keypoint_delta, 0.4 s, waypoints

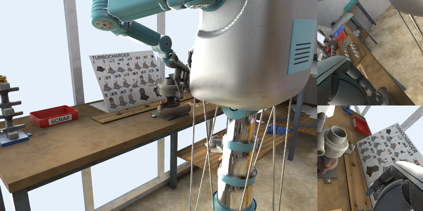R 190 204 1323, 0 100 0, -100 0 2, 17, tips 15 25 124, 16 69 126, 6 44 74. L 98 263 1110, 0 100 0, -76 0 -65, 0, tips 18 -38 123, 16 -59 125, 7 -44 67. Base. Camera 406, 0 30 95, 100 0 0

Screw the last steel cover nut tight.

R500500499505500501496500501t500500500i500500500m500500500 L501499500493501498505501498t500468483i508536480m500500497 B500500500
